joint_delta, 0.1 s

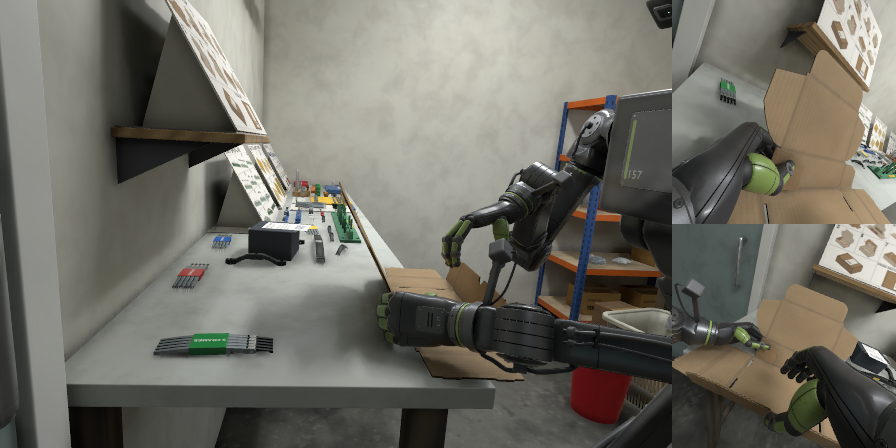R joints 21 12 -46 129 -4 -89 57, 417 12 938, 22 33 -92, 97 -2 23, 60, tips 15 9 125, 21 84 125, 4 85 125, -13 85 121, -27 87 109. L joints 24 26 -26 79 99 -35 7, 566 80 889, 3 -95 -31, -100 -1 -6, 0, tips 22 -47 120, 18 -62 125, 4 -54 124, -12 -55 120, -24 -59 108. Torso joints 435. Base. Camera 722 729 1144, -7 -98 -19, -100 6 5

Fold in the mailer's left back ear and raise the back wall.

R516483441436467537551499t500500500i500501501m500499499 L498501500498498501499500t489480488i501524489m501507496r500500500l497500500 B500500500
